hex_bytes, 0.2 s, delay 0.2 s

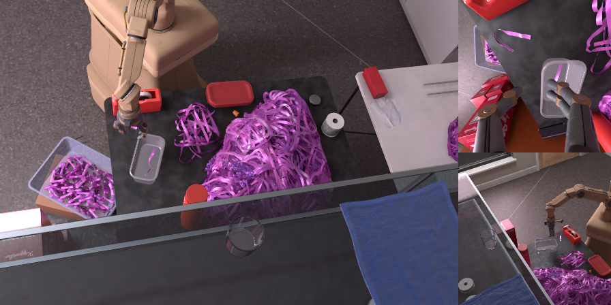R -113 1339 689, 2 100 -4, 99 -2 -12, 35, tips 0 -25 122, 10 24 123, -10 24 123. Camera 1445, 13 89 43, 99 -14 0

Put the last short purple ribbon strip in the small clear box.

92D6D48DF82C8A6759A9D800800800800800800800800800
